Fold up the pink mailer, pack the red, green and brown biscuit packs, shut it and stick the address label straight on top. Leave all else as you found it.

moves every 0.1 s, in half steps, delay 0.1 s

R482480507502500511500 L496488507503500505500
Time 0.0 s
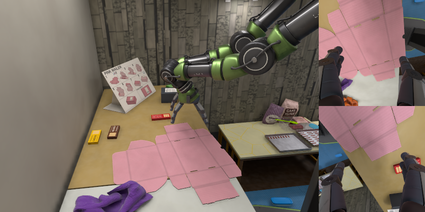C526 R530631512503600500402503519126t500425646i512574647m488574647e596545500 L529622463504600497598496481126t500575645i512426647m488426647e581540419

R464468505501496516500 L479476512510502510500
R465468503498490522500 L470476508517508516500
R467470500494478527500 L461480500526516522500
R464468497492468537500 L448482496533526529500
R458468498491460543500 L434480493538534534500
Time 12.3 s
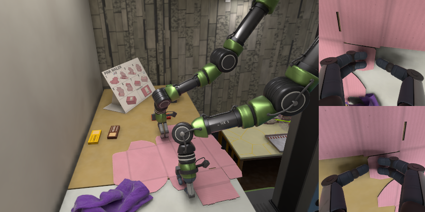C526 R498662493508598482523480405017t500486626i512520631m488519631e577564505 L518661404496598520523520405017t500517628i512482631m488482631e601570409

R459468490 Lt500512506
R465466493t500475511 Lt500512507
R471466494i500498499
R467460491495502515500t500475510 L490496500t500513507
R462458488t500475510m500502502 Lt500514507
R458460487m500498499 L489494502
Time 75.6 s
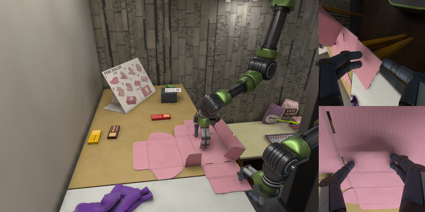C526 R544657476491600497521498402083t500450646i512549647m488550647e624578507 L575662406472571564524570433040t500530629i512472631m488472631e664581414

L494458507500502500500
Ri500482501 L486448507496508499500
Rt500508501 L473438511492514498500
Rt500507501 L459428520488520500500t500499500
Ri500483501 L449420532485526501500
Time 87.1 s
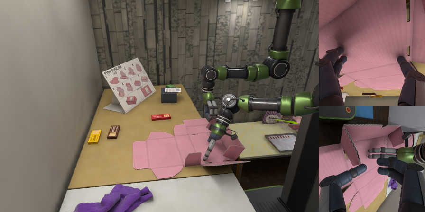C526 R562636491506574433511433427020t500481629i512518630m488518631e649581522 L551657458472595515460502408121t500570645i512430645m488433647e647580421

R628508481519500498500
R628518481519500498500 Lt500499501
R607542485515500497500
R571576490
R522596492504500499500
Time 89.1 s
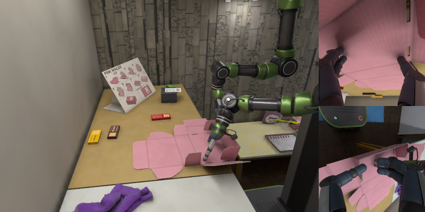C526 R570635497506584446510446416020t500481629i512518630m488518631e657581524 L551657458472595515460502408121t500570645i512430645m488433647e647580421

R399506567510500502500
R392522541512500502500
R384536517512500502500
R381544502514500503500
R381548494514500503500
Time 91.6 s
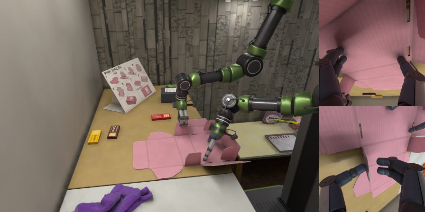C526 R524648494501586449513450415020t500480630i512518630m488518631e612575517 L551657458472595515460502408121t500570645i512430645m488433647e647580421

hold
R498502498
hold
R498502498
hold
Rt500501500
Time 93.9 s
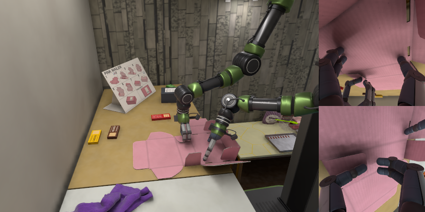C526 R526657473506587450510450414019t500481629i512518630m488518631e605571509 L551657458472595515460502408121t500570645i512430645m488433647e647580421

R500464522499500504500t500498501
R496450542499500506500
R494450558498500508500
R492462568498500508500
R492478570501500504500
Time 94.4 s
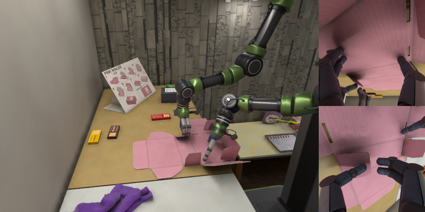C526 R525651477504587450511450414020t500480630i512518630m488518631e610574512 L551657458472595515460502408121t500570645i512430645m488433647e647580421

R493494556518498491500t500501500
R494506540537496477500
R495512525554496466500
R496512520558496465500
R501508515544498472500
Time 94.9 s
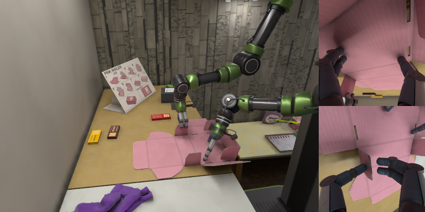C526 R524648489508591460511459409020t500481630i512518630m488518631e604571512 L551657458472595515460503408121t500570645i512430645m488433647e647580421

R502502509526498485500
hold
hold
R504500501
hold
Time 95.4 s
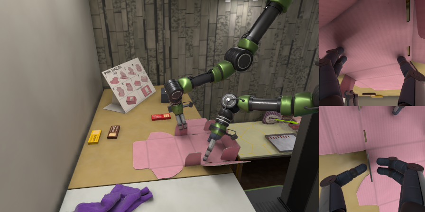C526 R524649492523596482507480402019t500481630i512518630m488518631e594565507 L551657458472595515460502408121t500570645i512430645m488433647e647580421

R510492502
R525474505
R547458512495500505500
R569448520486502509500
R589446526478502516500
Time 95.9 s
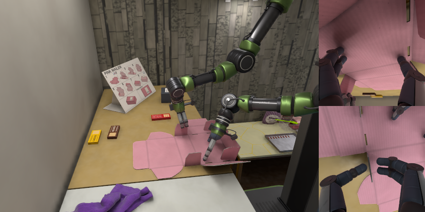C526 R527646493522596481507479402019t500481630i512518630m488518631e599568509 L551657458472595515460502408121t500570645i512430645m488433647e647580421

R604444531471502521500
R615448527469502522500
R623460517467502520500
R629476500471502514500
R628492481474502507500
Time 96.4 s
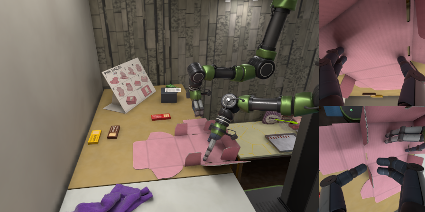C526 R546635498509593464510463407019t500481630i512518630m488518631e631580519 L551657458472595515460503408121t500570645i512430645m488433647e647580421

R627504467479500502500
R627512458482500498500
R625520458482500496500
R621530459482500496500
R603550464484500497500
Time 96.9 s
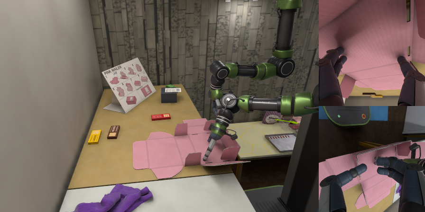C526 R572635492506587450510450414019t500481630i512518630m488518631e657581525 L551657458472595515460503408121t500570645i512430645m488433647e647580421

R570580476
R528598485
R482588490
R455562491
R451534492
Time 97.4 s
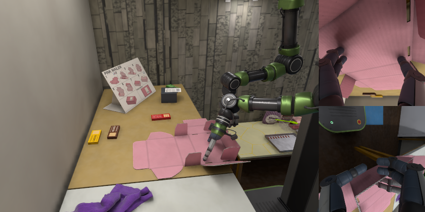C526 R585647487507583445510444418019t500481630i512518630m488518631e666579528 L551657458472595515460503408121t500570645i512430645m488433647e647580421

R462516494500500500500
R475506495
R480502496m500501500
hold
R498500498
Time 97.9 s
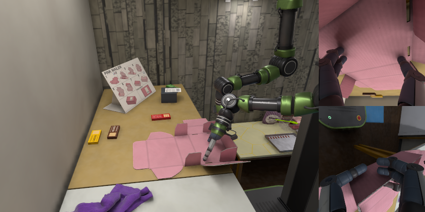C526 R577653486507583444510444418020t500481630i512518630m488518631e659580526 L551657458472595515460502408121t500570645i512430645m488433647e647580421

R518488502
R532470502
R532444502
R522424500
R511422498
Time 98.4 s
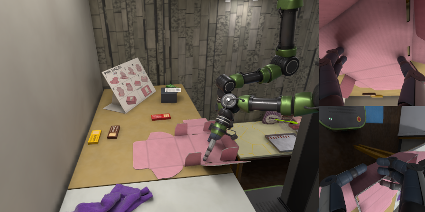C526 R580648487507583444510444418020t500481630i512518630m488518631e662580527 L551657458472595515460503408121t500570645i512430645m488433647e647580421

R504434499
R502460498
hold
hold
hold
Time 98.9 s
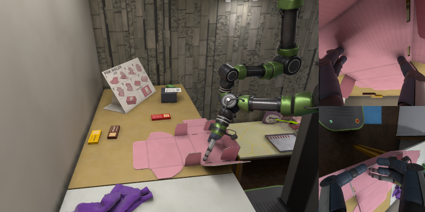C526 R581636487507583444510444418020t500481630i512518630m488518631e664579528 L551657458472595515460502408121t500570645i512430645m488433647e647580421

hold
R476498505506500501500
R450492516512500502500
R417486528520500502500
R395482536524500503500
R380482537528500502500
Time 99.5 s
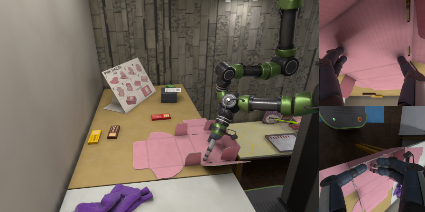C526 R575635489506586449510448415020t500481630i512518630m488518631e659580526 L551657458472595515460503408121t500570645i512430645m488433647e647580421

R373486533531500498500
R368498518530498492500
R365510501532498484500
R362520488531498478500
R365526481529498477500
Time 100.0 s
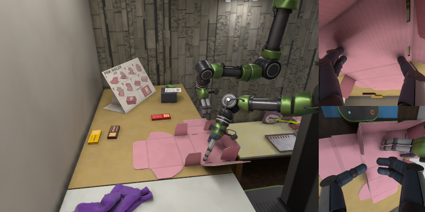C526 R549633496510594467509466407020t500481630i512518630m488518631e632580518 L551657458472595515460503408121t500570645i512430645m488433647e647580421

R383540482522498480500
R407552485517498487500
R441556490
R468552496
R486548497502500500500
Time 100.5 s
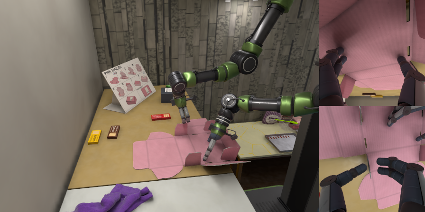C526 R526642493523596481507479402020t500481630i512518630m488519631e600569509 L551657458472595514460502408121t500570645i512430645m488433647e647580421

R492542498
R494528499
R498516500
hold
hold
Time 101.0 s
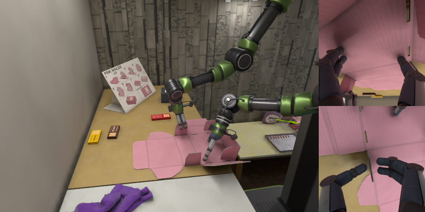C526 R524649493523596482507480402020t500481630i512518630m488519631e595565507 L551657458472595515460502408121t500570645i512430645m488433647e647580421

hold
R502504502t500504500i500496500m500496500
R501508504t500505500i500495500m500495500
Rt500505500m500495500 L507532497
Rt500505500i500495500m500495500
Rt500505500i500495500m500495500
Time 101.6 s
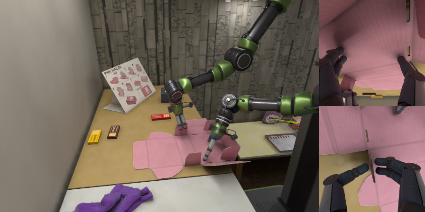C526 R524650494523596482507480402011t500486630i512513630m488514631e594565507 L551657458472595515460502408122t500570645i512430645m488433647e647580421

Rt500505500i500495500m500495500
Rt500505500i500495500m500495500
Rt500505500i500495500m500495500
Rt500501500i500499500m500499500
Rt500504497i500497498m500497498
R506500499t500508493i500495496m500494495
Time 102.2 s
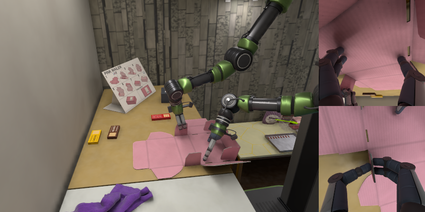C526 R524650494522596482507480402000t500491631i512508631m488509632e594565508 L551657458472595515460503408122t500570645i512430645m488433647e647580421

R510496500t500511492i500492495m500492495
R515492499498500510500
R522490500496500528500m500492496
R531488500495500546500
R538488502491500564500
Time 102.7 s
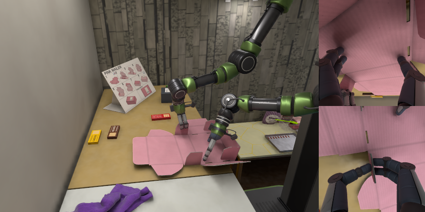C526 R525650494518597481508479402000t500493629i512507630m488508630e600568509 L551657458473595515460502408122t500570645i512430645m488433647e647580421

R545490501489500573500
R547494501490500580500
R549500502489500573500
R547504501492498560500
R539508500494498540500
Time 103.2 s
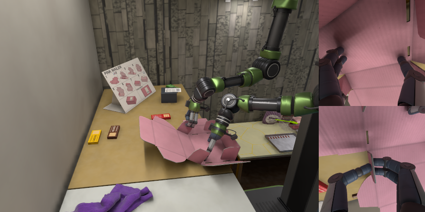C526 R532648494467591475519481404000t500493629i512507630m488508630e634581518 L551657458473595515460502409122t500570645i512430645m488433647e647580421

hold
R515506499498500510500
hold
Ri500491494
hold
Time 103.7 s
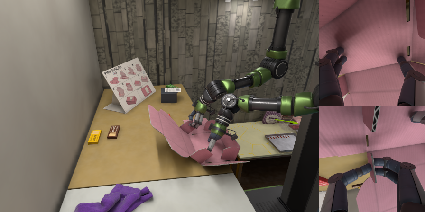C526 R535648494455585473522481404000t500493629i512508631m488507630e646581522 L551657458473595515459502409121t500570645i512430645m488433647e647580421

R506504499
R514508501501500496500
R524512503501502494500
R534520503501502486500
R538524504502502478500
R536528503504502472500
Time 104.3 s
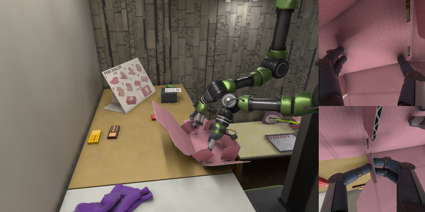C526 R537649494457586474521481404000t500493629i512507631m488507630e647581522 L551657458473595515459502409121t500570645i512430645m488433647e647580421

R534530503504500470500
R528530502504500472500t500509495
R524528501503500476500
R518526502
R514524501502500490500
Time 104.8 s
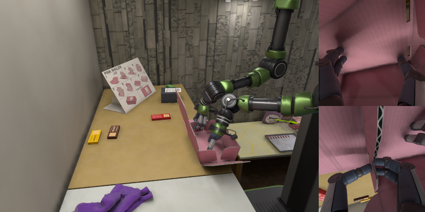C526 R543653495472593475517480404000t500493628i512508631m488508630e643581521 L551657458473595515459502409121t500570645i512430645m488433647e647580421

R510522500t500507496i500490492
hold
hold
hold
R504512499
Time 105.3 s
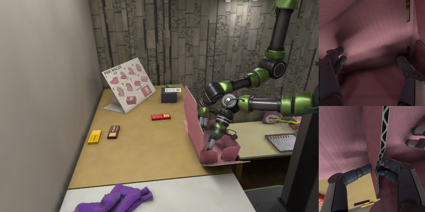C526 R544655495475594476517480403000t500494627i512508631m488508630e642581521 L551657458473595515459502409121t500570645i512430645m488433647e647580421

R504514499
R504516499
R504516499t500506498i500489491
R504516499
hold
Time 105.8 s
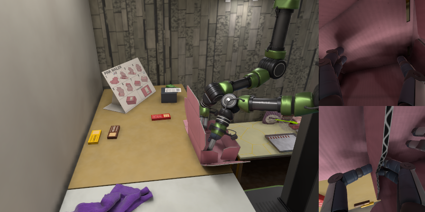C526 R544656495475594476517480403000t500494627i512508631m488508630e642581521 L551657458472595515459502409121t500570645i512430645m488433647e647580421

hold
hold
hold
R502510498 L507518495
L507504495
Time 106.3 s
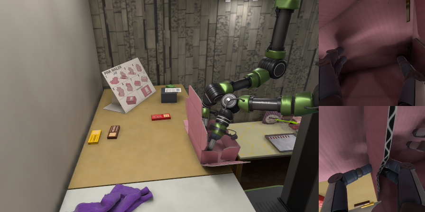C526 R544657495475594476517480403000t500494627i512508631m488508630e643581521 L551657458472595515459502409121t500570645i512430645m488433647e647580421

L507488495
Rt500505499i500489490 L507476497
L504476499t500498500i500503501
Lt500500499i500501500m500499500
L504494499
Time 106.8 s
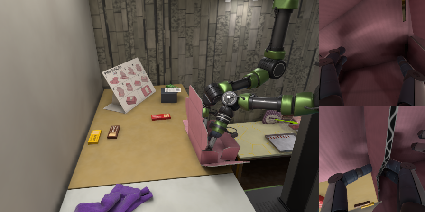C526 R544657495475594476517480403000t500494627i512508630m488508630e643582521 L552654458472595514461502408119t500569646i512432647m488433647e648580421

Lt500501500i500499500
Li500499500
hold
L504490499t500491500i500509500m500508500
L506470499t500488500i500512500m500512500
L508446500t500489500i500512500m500512500
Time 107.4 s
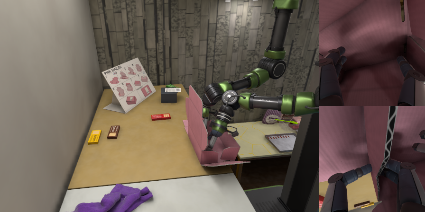C526 R544657495475594476517480403000t500494627i512508630m488508630e643581521 L552653458472595513461501408120t500569646i512432647m488432647e649580421

L510426500t500489500i500511500m500511500
L510412500t500489500i500512500m500512500
L510406500t500489500i500512499m500512499
Rt500505500i500488490 L511406496t500489495i500512494m500512494
L513406488500498498500t500489490i500512488m500512488
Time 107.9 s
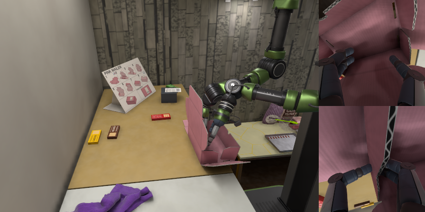C526 R544657495475594476517480403000t500494627i512508630m488508630e643581521 L553640458472595513461501408082t500550646i512451647m488451647e652581419

L514422470503492495500t500487485i500512486m500512486
L515446444508484491500t500489488i500510490m500511490
L516472422511478488500t500498500i500500499m500501500
L517492406513476484500t500493498i500505498m500505498
L516502401513474484500t500498498i500502498m500502498
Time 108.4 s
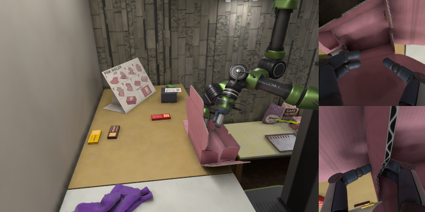C526 R544657495475594476517480403000t500493628i512508630m488508630e643581521 L556623451475596515467506406046t500532632i512469632m488470633e654581417

L514508399513474484500t500499496m500502497
L514510401511474484500t500501498i500501499m500501499
L514510401511474484500t500499499
L514510401511474484500
L516510399513474484500
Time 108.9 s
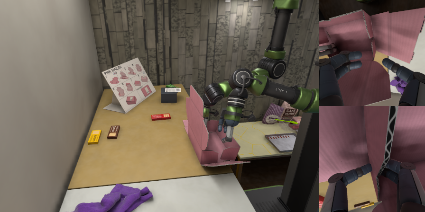C526 R544657495475594476517480403000t500493629i512508630m488508630e643581521 L558624433482596519484516403042t500531630i512472631m488472631e656581414

L516514399513474484500
L514518399517476487500
L514528403522482490500
L512542409530488494500
L513556415535494497500
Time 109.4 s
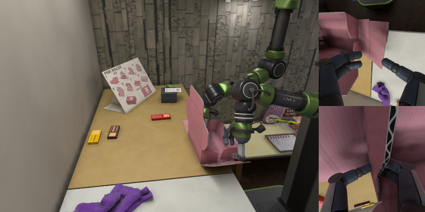C526 R544657495475594476517480403000t500493629i512508630m488508630e643581521 L561627411489595529505529404040t500529630i512472631m488472631e655581413

L512566421540498502500
L512576431540502504500
L509586445538502506500
L508586463533502507500
L505578476525502505500
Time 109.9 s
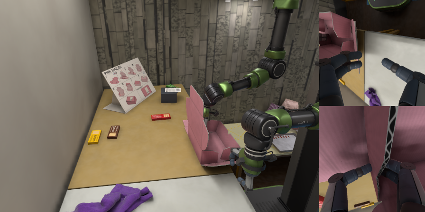C526 R544657495475594476517480403000t500493629i512508630m488508630e643581521 L562638398489586551506551415040t500529630i512472631m488472631e653581410

L505560487518500504500
hold
L503516495
hold
L502504498500500500500
